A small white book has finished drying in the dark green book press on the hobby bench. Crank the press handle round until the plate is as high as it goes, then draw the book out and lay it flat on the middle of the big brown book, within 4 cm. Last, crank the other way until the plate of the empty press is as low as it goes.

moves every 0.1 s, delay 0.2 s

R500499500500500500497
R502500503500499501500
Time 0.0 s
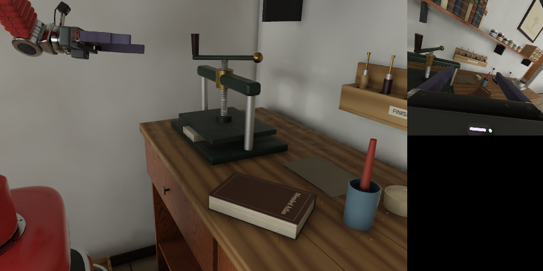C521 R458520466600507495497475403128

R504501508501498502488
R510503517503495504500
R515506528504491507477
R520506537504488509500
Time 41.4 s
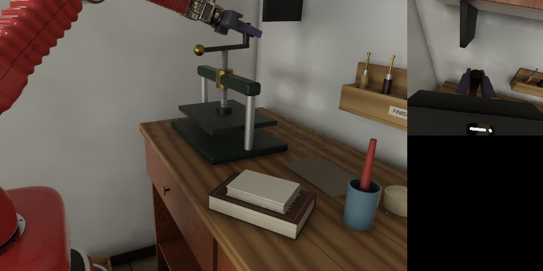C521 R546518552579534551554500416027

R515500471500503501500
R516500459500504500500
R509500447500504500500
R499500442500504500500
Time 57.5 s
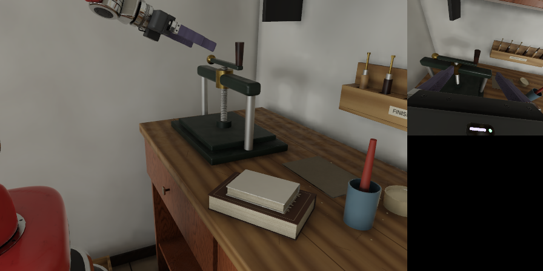C521 R500522491579543544548500412128

hold
hold
hold
hold
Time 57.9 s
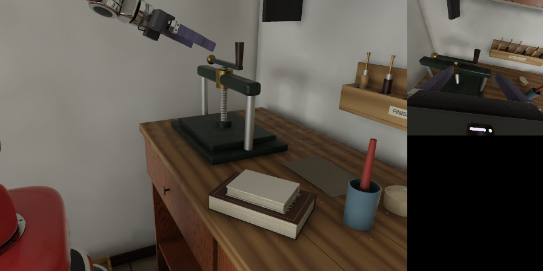C521 R500522491579544543547500412128

hold
hold
hold
hold
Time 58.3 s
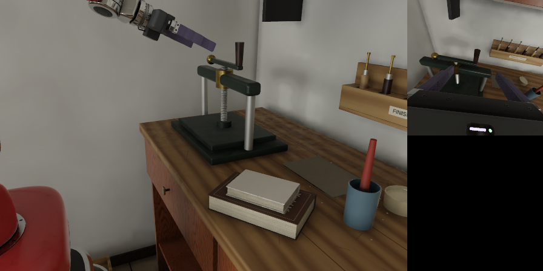C521 R500522491579544543547500412128

hold
hold
hold
hold
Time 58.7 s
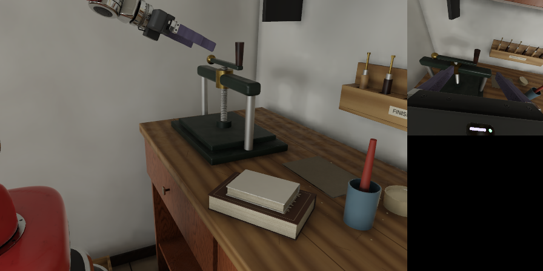C521 R500522491579544543547500412128

done
